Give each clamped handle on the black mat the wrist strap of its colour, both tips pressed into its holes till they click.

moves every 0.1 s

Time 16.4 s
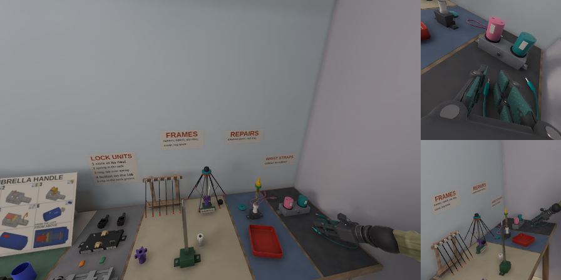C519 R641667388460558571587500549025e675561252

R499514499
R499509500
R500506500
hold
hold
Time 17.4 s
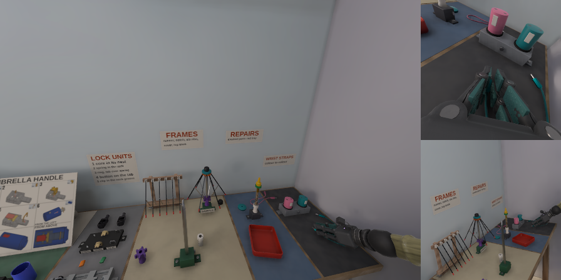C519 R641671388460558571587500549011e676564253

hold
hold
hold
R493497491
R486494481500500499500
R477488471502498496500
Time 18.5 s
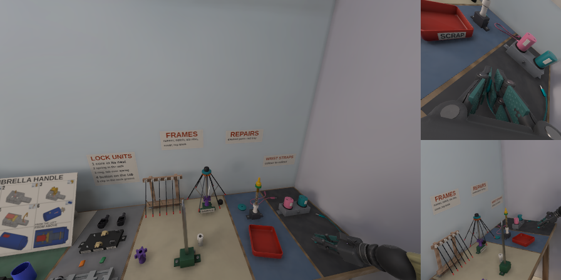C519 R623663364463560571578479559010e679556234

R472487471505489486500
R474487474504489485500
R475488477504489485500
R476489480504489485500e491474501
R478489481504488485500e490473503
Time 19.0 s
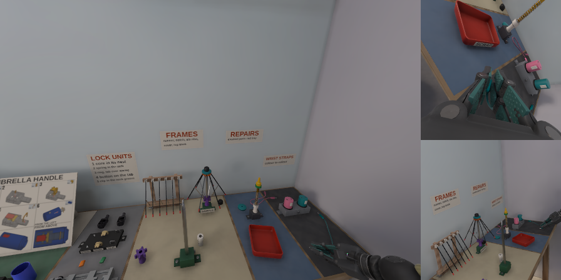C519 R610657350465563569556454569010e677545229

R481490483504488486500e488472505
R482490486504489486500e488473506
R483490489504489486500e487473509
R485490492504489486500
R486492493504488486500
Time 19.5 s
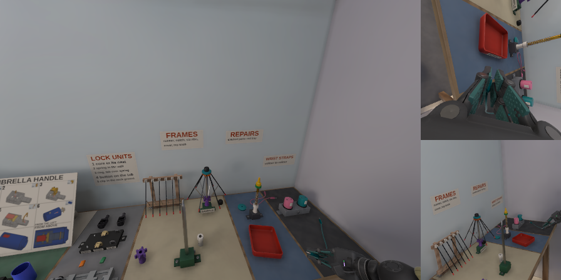C519 R601652343468566568526437574010e671531232

R488492496504488485500
R490493497503488486500
R491493500503488486500
R493493502504488486500
R495493504504488486500
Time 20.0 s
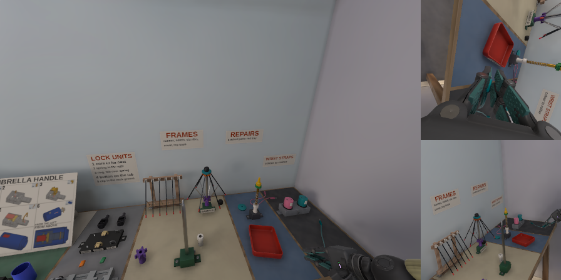C519 R596648342471569566491429570010e661518240

R496494506503488486500
R498494508503488486500
R499494510503488486500
R501495512503488487500
R503496514503488487500
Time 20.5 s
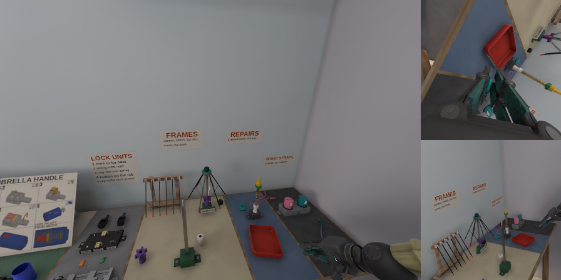C519 R595645346474572564459432560010e651507248

R505496517503488486500
R507496518503488486500
R508496520503487487500
R510496522503487487500
R512497523502487487500
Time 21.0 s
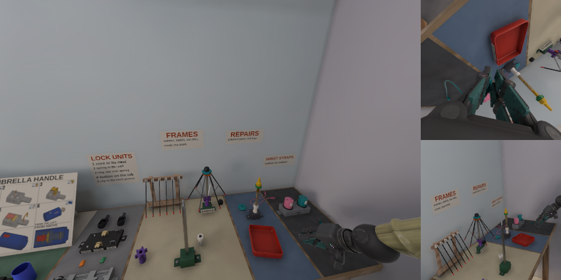C519 R599643357477575562430442543010e642502256

R513498525502487487500
R514498527503487487500
R516498529503487486500
R518498531502487487500
R519499532502487487500
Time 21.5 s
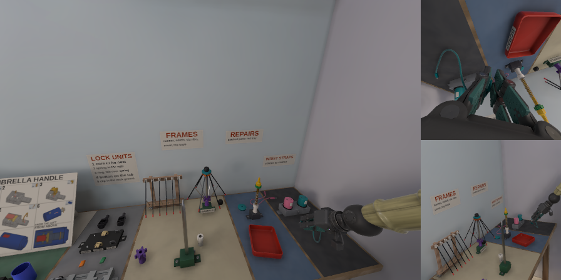C519 R608642372480578560410461521010e639504263

R521499534502487487500
R523499535502487487500
R525500537502487487500
R526501538502487488500
R528501540502486488500
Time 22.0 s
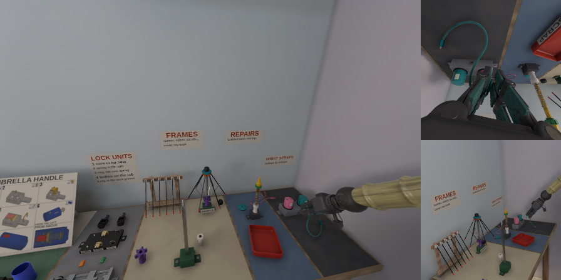C519 R620642391483580557402483495010e644514271

R529501540502487488500
R528501538502488489500e517535511
R525501535502489490500
R521501528502491492500
R516501522501494494500
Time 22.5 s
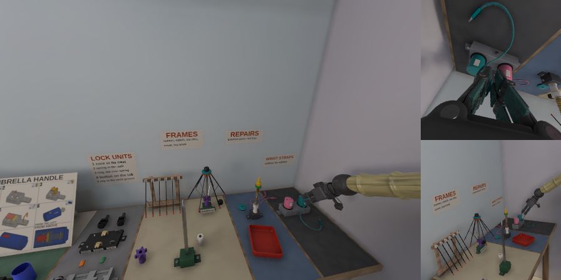C519 R634643410486582556404501473010e652532276

R510500514501496496500
R505500508501497497500
R502499504
hold
hold
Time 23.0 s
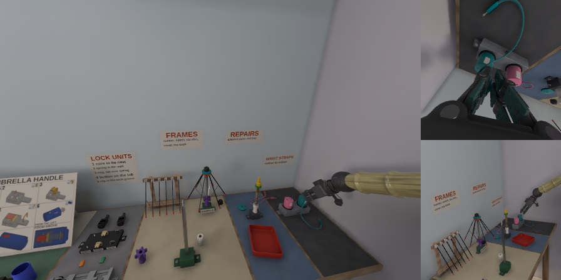C519 R637643415486582556405506469010e652536279

hold
hold
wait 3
R504500503
R510501506
R516503510
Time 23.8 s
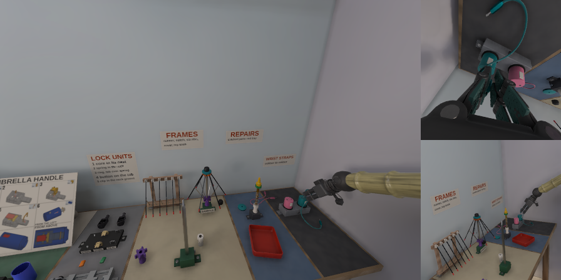C519 R640644417486582556405505469010e653538279

R519504512
R514504509
R508505505
R502505504
R499506504
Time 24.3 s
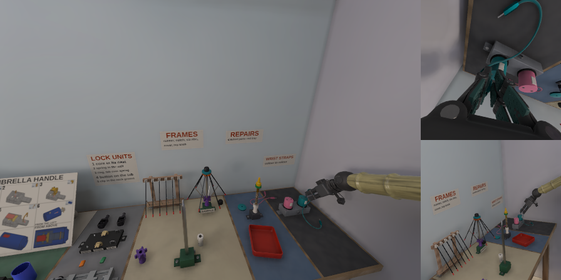C519 R645647421486582556405505469010e655545281

R499507503
R500507500499500500500
R500504499
hold
hold
R500506499
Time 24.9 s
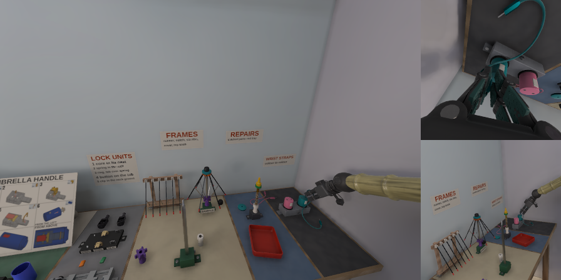C519 R645648421486582556405505469010e655546282

R500510499498500499500
R500513499
R500514499
R500515499
R500516499496500500500
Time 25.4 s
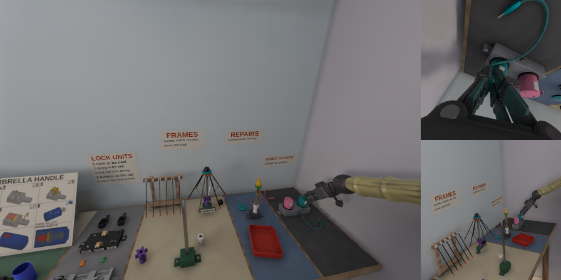C519 R646650422487581557405506469010e655547283

R500516499
R500516499
hold
hold
R500508499497500499500
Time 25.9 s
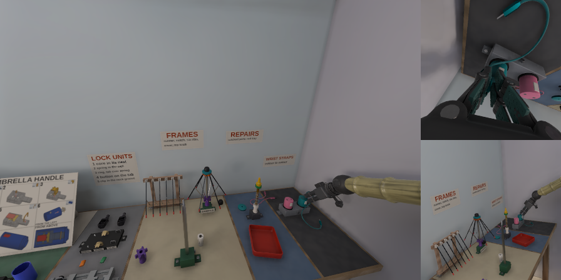C519 R646651422486582556405505469010e655548283

R500504499499500499500
R500500499
R500497499500500500500
hold
hold
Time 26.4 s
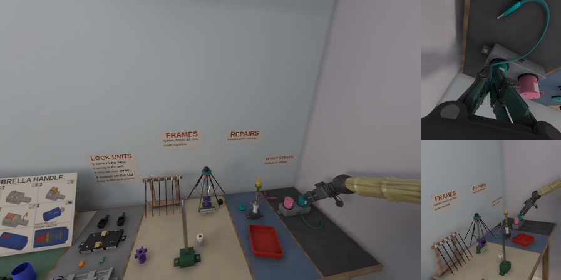C519 R645651421486582556405505469010e655547282

R499498500500500500510
R499500500
hold
R500500498
R501495494
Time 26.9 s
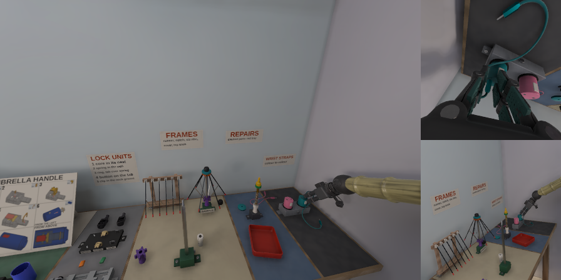C519 R645651421486582556405505469020e655547282

R502491488500501500500
R504488480501505500500e500477485
R505488474501510500500e493464485
R505491472502515500500e480453493
R505496474502517500505e464447506
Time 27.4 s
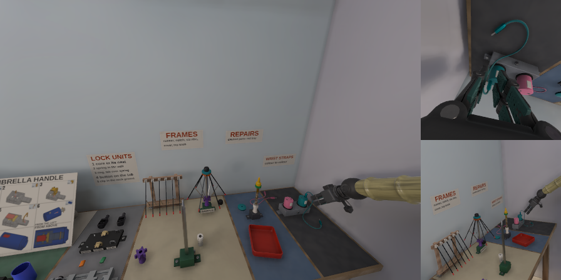C519 R648646409496580560401506486020e652532277

R504502479502518501500
R505507483503519501500
R505513486504519500500
R505516489505518500500
R503521493505518500500
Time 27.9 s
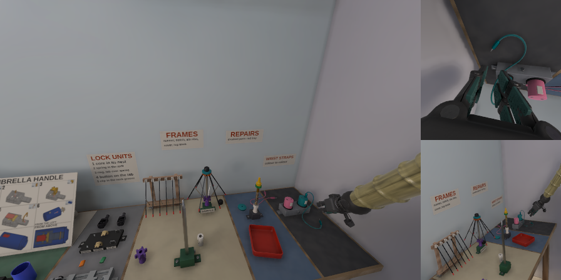C519 R652651401515575565402503519025e622512292

R503524495505517500500
R501524497505515500500
R500521498505512500500
R499516499503507500500
R499512499501504500500
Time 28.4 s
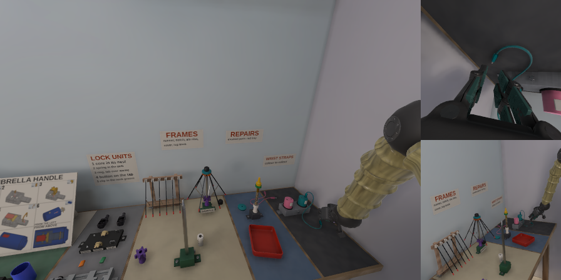C519 R652661399528570566408500539025e599518310

R500507499
hold
hold
hold
hold
R501502503501500500495
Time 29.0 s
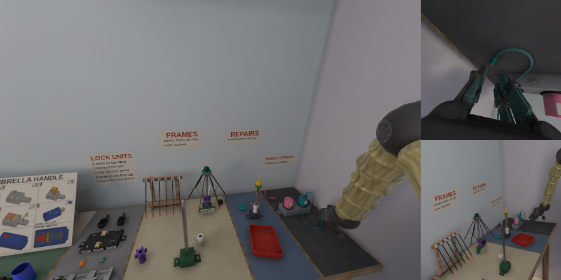C519 R652662399529570565408500540025e597519311

R502506504
R502512504500501500500
R502515503500501500500
R501514502
R500511500
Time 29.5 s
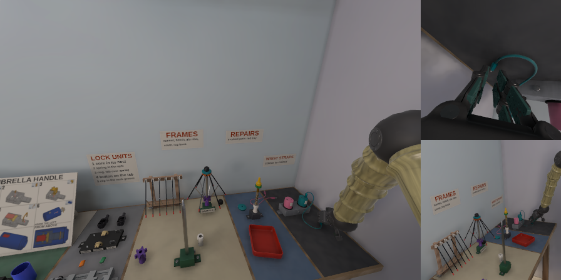C519 R653668401529569566409500541020e598525314

R500508499
R499505500
R499502500
hold
hold
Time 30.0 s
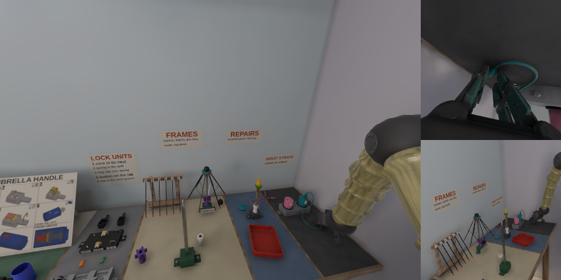C519 R653671401529569566409500541020e598527316

R500499500500500500480
hold
hold
R500500500
hold
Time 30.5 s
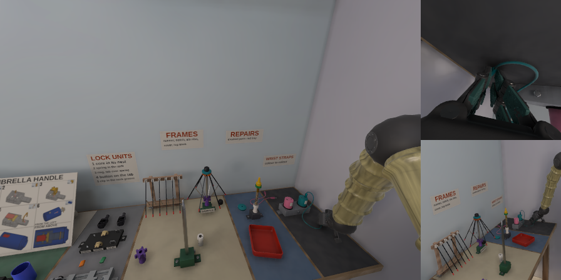C519 R653671401529569566409500541010e598527316

hold
R500493500501502501500
R500486500502504503500
R500484500503508507500
R501486499504512511500
R503487500505513512500
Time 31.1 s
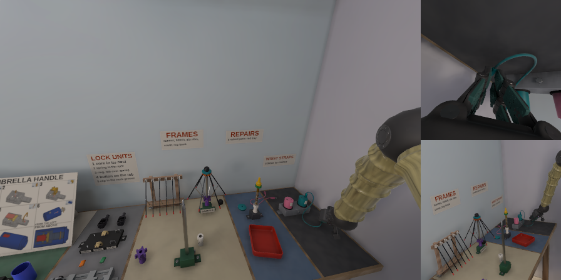C519 R654665401530569565415489551010e600522312

R502488500506514513500
R501488500506514512500
R501488500506514512500
R500488501505514512500
R500490500505514512500
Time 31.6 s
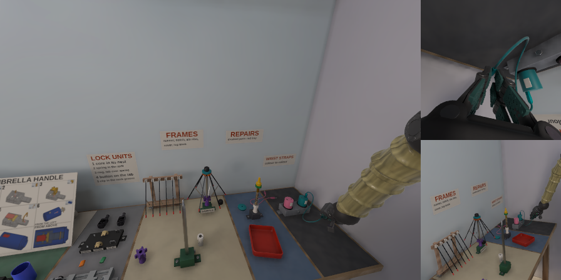C519 R654659401531570564436466569010e606517306

R500489501506514512500
R500489501506514512500
R500490501506514512500
R499491501506514512500
R498492501506513511500
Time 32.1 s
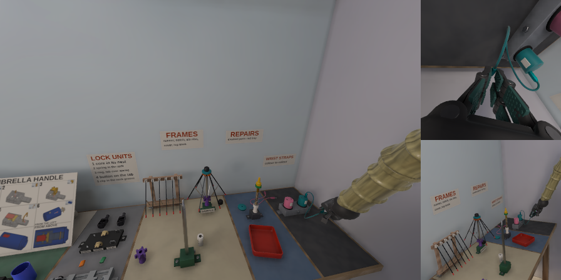C519 R654654401533570563465446577010e608514302

R498491502506513511500
R498491502506514511500
R498492502506514512500
R497493502506514512500
R497493502506514512500
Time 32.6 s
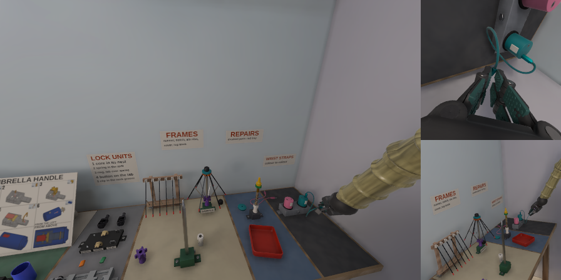C519 R653650402534570563498434575010e609512300

R497494502506514511500
R496494502506514511500
R496494502506514511500
R496494502506514511500
R496494503507514511500
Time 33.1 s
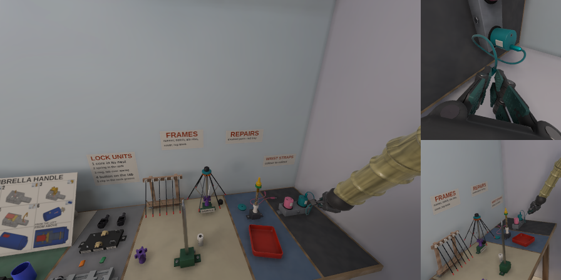C519 R651647404535571561532429563010e608510299

R495495503507514511500
R495496503507514512500
R495496503506514511500
R495496503506514511500e495498501
R494496503507514511500e497499501
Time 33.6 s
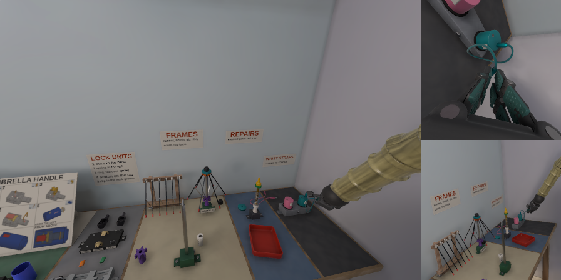C519 R649644405536571560561433543010e608509298

R494497503507514511500e501500499
R495498503507514511500e503501499
R495498504507514511500e504501499
R494498504506514511500e505501498
R493498503506514511500e506502498
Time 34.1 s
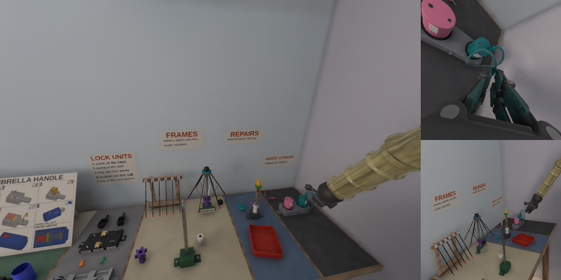C519 R646643407537571559581444516010e609509298

R494499503507514511500e508503497
R494499504507514510500e510504497
R494499504507514511500e510504497
R494499504508514511500
R494499504508514511500
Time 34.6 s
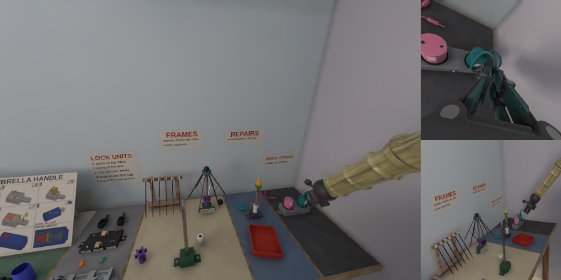C519 R643643409539572558591462486010e614511296

R494500504507514510500
R495501504507514510500
R494501504507515511500
R494501504507514510500
R495501503507513509500
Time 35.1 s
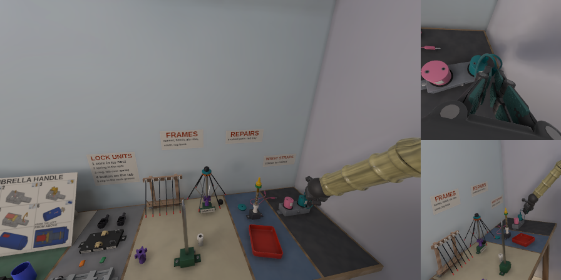C519 R640643411540572557589484458010e621515295

R495501503507511508500
R496501502505509507500
R498501501504507505500
R498501501503505504500
hold
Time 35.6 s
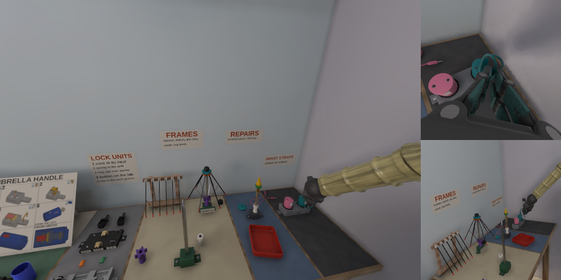C519 R638644412541572557582498443010e625518294

R499499500500501501500
hold
hold
R500500500
hold
hold
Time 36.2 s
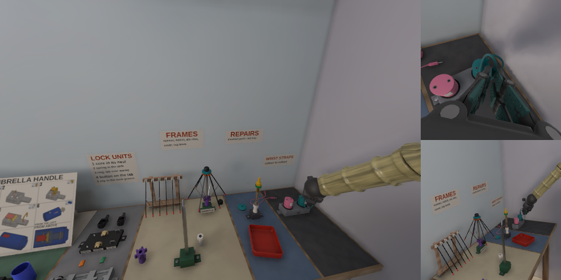C519 R638644413541572556582499442010e625518294

R496500505
R493500511
R490502517e487504514
R488503519e485506516
R490504515
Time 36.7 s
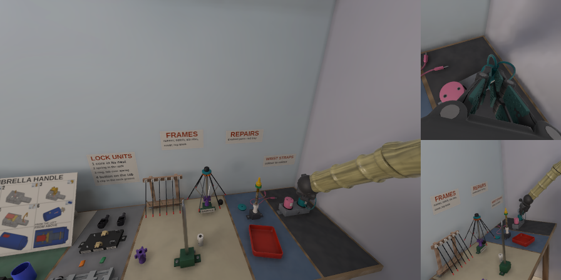C519 R633645420541572556582499442010e620520299

R494504509
R498504505501500500500
R500506502
R500508501500500500500
R500507500
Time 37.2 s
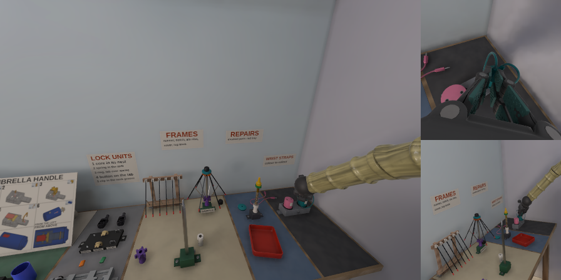C519 R633648422541572556582499442010e619523302

R499505499499500500500
hold
R500503500499500501500
hold
R499502499
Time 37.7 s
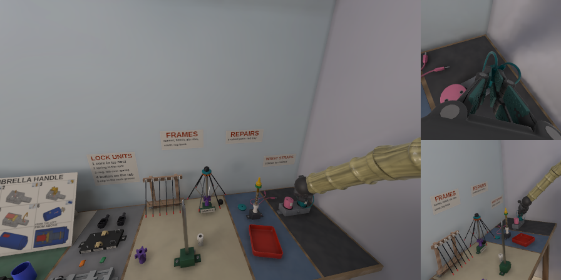C519 R633649422541572556582499442010e620524303

R499505499
R499509499
R499511500498500501500
R500514500
R500515500497500502500
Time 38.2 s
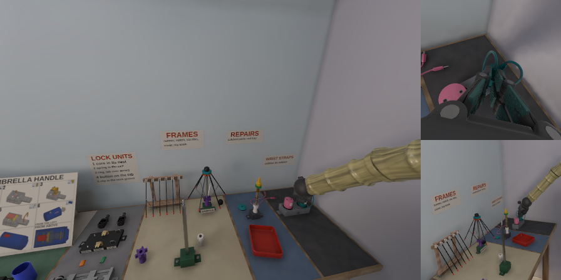C519 R633651422541572556581499442010e620526304

R500515499
R500514499
R500515499
hold
R500515499496500503500
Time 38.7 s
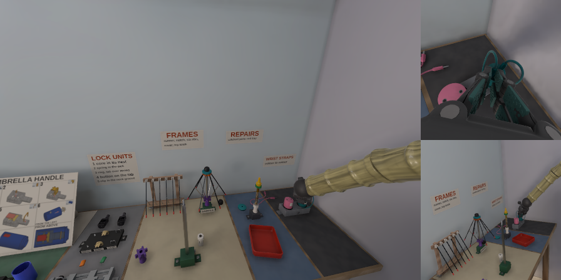C519 R633651422542571557581499442010e620526304

hold
hold
R500509500497500502500
R500504500498500501500
R500500500499499500500
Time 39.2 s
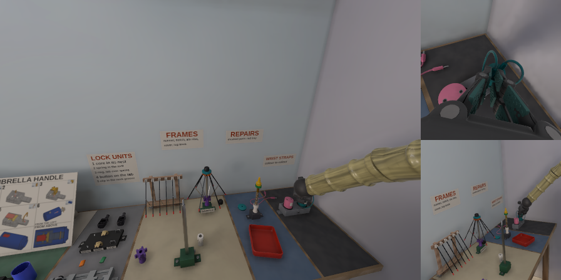C519 R633651422541572556581499442010e620526303

R500497500500499500500
hold
R500496500
hold
hold
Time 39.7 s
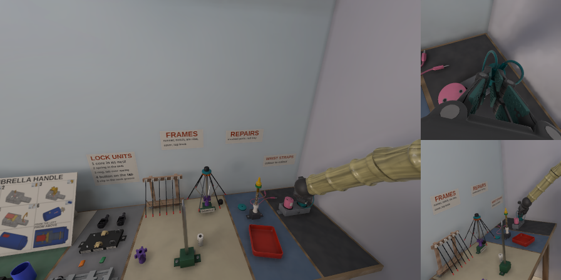C519 R633651421540572556582499443010e620525303

R500502500
R500506500
R500507500
R500506500500500500510
R500503500499500500507
